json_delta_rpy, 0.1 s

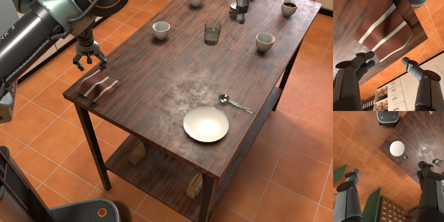R 622 -14 592, 0 0 -100, 0 100 0, 126, tips 0 -75 146, 12 74 147, -12 74 147. L 252 411 101, -4 16 -99, -100 2 5, 61, tips 0 40 145, 12 -38 146, -12 -38 147. Camera 357 -608 951, 13 64 -76, 98 -21 -1

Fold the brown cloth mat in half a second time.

{"left": {"position": {"x": 1.4, "y": -3.5, "z": -0.4}, "rotation": {"roll": 0.6, "pitch": -2.4, "yaw": 2.8}, "grip": 0.49}}
